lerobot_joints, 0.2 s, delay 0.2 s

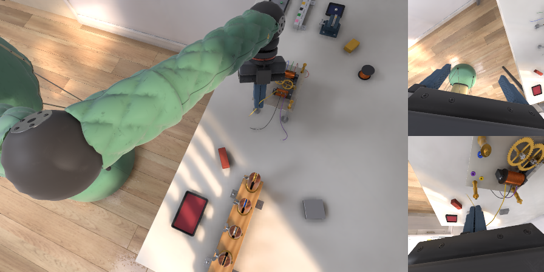R joints -50 135 36 90 101 -94 -38, 790 -532 127, -25 -45 -86, 91 -41 -5, 1. L joints 114 18 -87 93 -67 98 -102, 704 -106 337, 0 0 -100, 0 -100 0, 110. Torso joints 503. Camera 566 -812 794, 7 37 -93, 89 -44 -10
{"right_j1.pos": -50.5, "right_j2.pos": 134.5, "right_j3.pos": 35.6, "right_j4.pos": 90.1, "right_j5.pos": 101.0, "right_j6.pos": -94.5, "right_j7.pos": -37.9, "right_grip.pos": 0, "left_j1.pos": 113.7, "left_j2.pos": 17.6, "left_j3.pos": -87.2, "left_j4.pos": 92.9, "left_j5.pos": -67.2, "left_j6.pos": 98.3, "left_j7.pos": -102.4, "left_grip.pos": 100, "t1.pos": 502.9}

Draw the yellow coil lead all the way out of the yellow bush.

{"right_j1.pos": -50.4, "right_j2.pos": 134.6, "right_j3.pos": 35.6, "right_j4.pos": 90.2, "right_j5.pos": 101.0, "right_j6.pos": -94.4, "right_j7.pos": -37.9, "right_grip.pos": 13, "left_j1.pos": 113.7, "left_j2.pos": 17.6, "left_j3.pos": -87.2, "left_j4.pos": 92.9, "left_j5.pos": -67.2, "left_j6.pos": 98.3, "left_j7.pos": -102.4, "left_grip.pos": 100, "t1.pos": 503.0}
